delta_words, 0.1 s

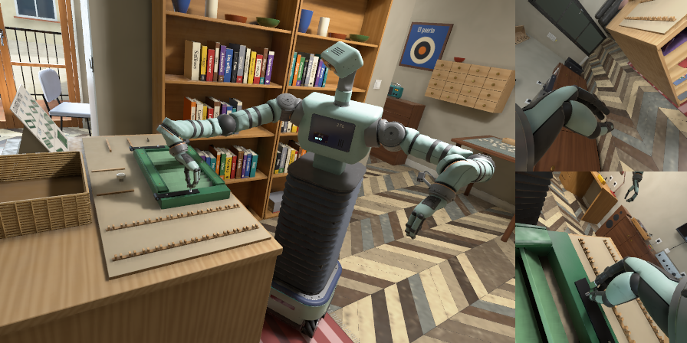R -171 517 984, 0 100 0, 82 0 -57, 4, tips 13 30 105, 20 48 105, 5 46 106. L 495 439 706, 0 100 0, 76 0 65, 12, tips 12 -27 104, 20 -51 105, 6 -52 105. Base. Camera 600, 5 40 91, 99 -13 0

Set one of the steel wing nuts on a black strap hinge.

R down 1 close 4t500512496i499494498m499494498 L right 0 close 1t500500500i500500500m500500500
